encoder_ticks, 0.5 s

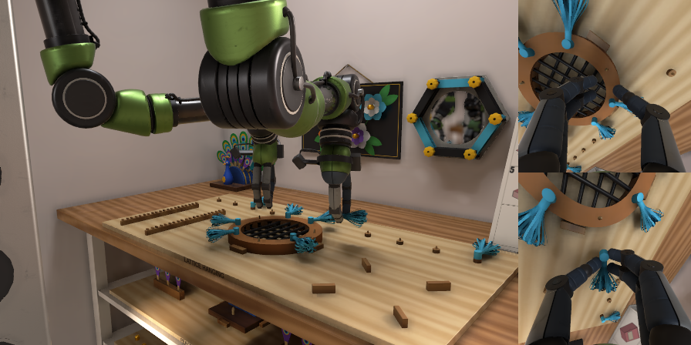R joints -18 7 88 -3 -114 -8, 504 -86 827, 33 14 -93, 84 40 36, 6, tips 0 -12 145, 12 12 147, -12 10 147. L joints -19 2 92 -29 -69 -128, 507 122 820, -4 -3 -100, 88 48 -4, 22, tips 0 21 146, 12 -19 147, -12 -19 147. Torso joints 694. Base. Camera -182 -543 1048, 70 70 -17, 70 -71 -2
1844,2130,3047,2009,754,1958,6,0,-12,145,12,12,147,-12,10,147,1833,2068,3095,1722,1264,596,22,0,21,146,12,-19,147,-12,-19,147,694,0,0,2048

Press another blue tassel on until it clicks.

1722,2073,3115,2301,804,2745,0,0,-3,141,12,4,143,-12,3,144,2008,2271,2827,1615,1107,954,23,0,21,146,12,-19,147,-12,-19,147,694,0,0,2048
